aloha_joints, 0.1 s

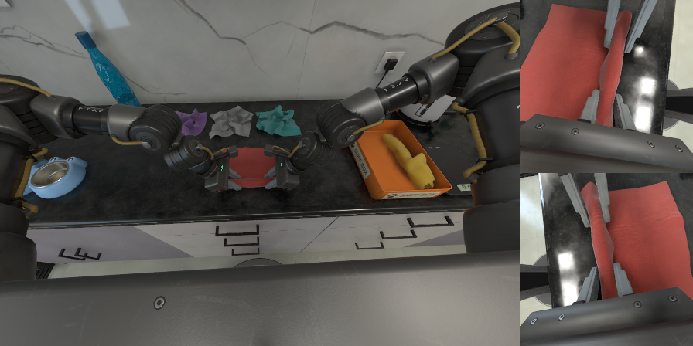R joints 104 24 -125 128 -29 -16 91, 419 -49 23, 11 50 -86, 99 -1 13, 27. L joints 91 30 -106 127 -47 -15 86, 422 56 21, 10 -50 -86, -99 1 -12, 26. Torso joints 687. Base. Head -3 56. Camera 120 -4 520, 56 -3 -83, -5 -100 0
[1.593, 0.528, -1.843, 2.209, -0.821, -0.264, 1.509, 0.24, 1.819, 0.411, -2.186, 2.227, -0.502, -0.281, 1.582, 0.24, 0.687, 0.000, 0.000, 0.000, -0.054, 0.979]

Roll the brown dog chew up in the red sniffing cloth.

[1.593, 0.535, -1.825, 2.134, -0.821, -0.100, 1.521, 0.20, 1.817, 0.419, -2.174, 2.144, -0.506, -0.086, 1.597, 0.21, 0.686, 0.000, 0.000, 0.000, -0.054, 0.979]
